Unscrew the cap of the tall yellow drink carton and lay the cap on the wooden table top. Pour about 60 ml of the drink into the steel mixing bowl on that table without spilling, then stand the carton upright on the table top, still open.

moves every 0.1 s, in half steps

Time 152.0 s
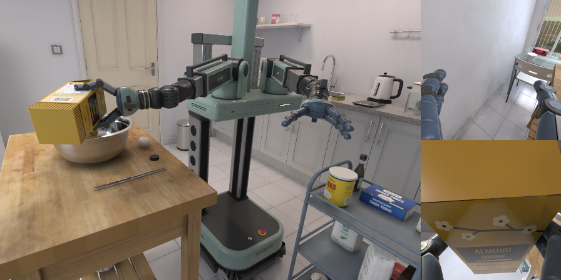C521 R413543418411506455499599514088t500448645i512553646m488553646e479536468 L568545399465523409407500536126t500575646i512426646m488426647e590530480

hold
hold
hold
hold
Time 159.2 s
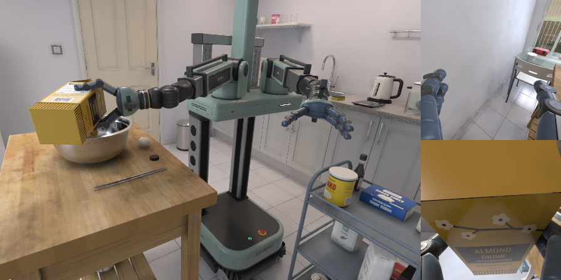C521 R413543418411506455499599514088t500448645i512553646m488553646e479536468 L568545399465523409407500536126t500575646i512426646m488426647e590530480

hold
hold
hold
hold
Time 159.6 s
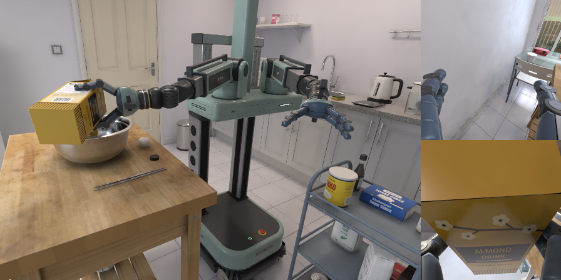C521 R413543418411506455499599514088t500448645i512553646m488553646e479536468 L568545399465523409407500536126t500575646i512426646m488426647e590530480

hold
hold
hold
hold
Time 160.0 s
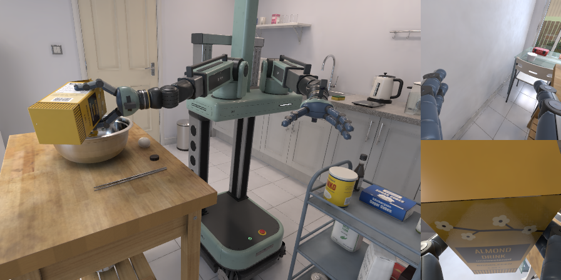C521 R413543418411506455499599514088t500448645i512553646m488553646e479536468 L568545399465523409407500536126t500575646i512426646m488426647e590530480

hold
hold
hold
hold
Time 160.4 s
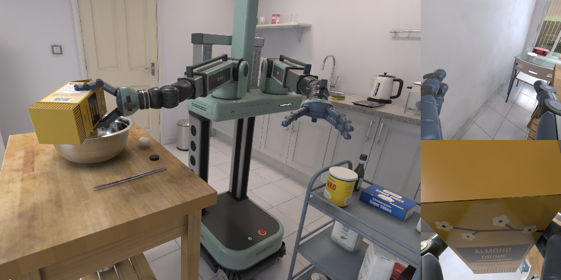C521 R413543418411506455499599514088t500448645i512553646m488553646e479536468 L568545399465523409407500536126t500575646i512426646m488426647e590530480

hold
hold
hold
hold
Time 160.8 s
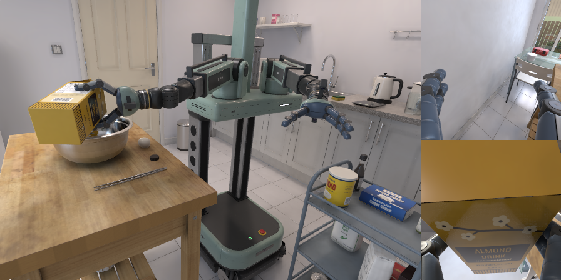C521 R413543418411506455499599514088t500448645i512553646m488553646e479536468 L568545399465523409407500536126t500575646i512426646m488426647e590530480

hold
R504492501504500501500
R503492503510500502500
R502488505523500502500
